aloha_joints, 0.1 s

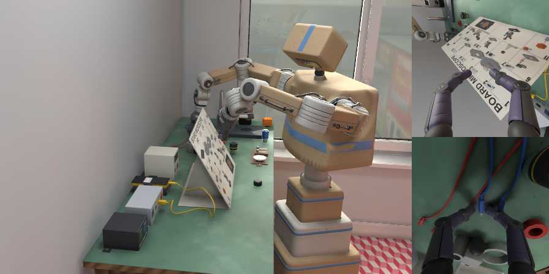R joints 109 66 -125 75 -64 15 -80, 407 -540 19, 13 8 -99, -99 0 -13, 17, tips 0 -18 146, 0 16 146. L joints 113 43 -92 97 -48 36 76, 443 95 281, 5 -77 -64, 4 64 -77, 33, tips 0 25 146, 0 -24 146. Torso joints 401. Base. Camera 807 1597 785, -19 -93 -33, -98 20 1
[1.980, 0.744, -1.610, 1.690, -0.833, 0.628, 1.332, 0.26, 0.000, 0.025, 0.146, 0.000, -0.024, 0.146, 1.905, 1.156, -2.176, 1.312, -1.115, 0.257, -1.393, 0.14, 0.000, -0.018, 0.146, 0.000, 0.016, 0.146, 0.401, 0.000, 0.000, 0.000]

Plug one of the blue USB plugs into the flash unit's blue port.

[1.981, 0.743, -1.610, 1.689, -0.834, 0.628, 1.332, 0.26, 0.000, 0.025, 0.146, 0.000, -0.025, 0.146, 1.900, 1.161, -2.176, 1.317, -1.108, 0.253, -1.391, 0.11, 0.000, -0.013, 0.146, 0.000, 0.013, 0.147, 0.400, 0.000, 0.000, 0.000]
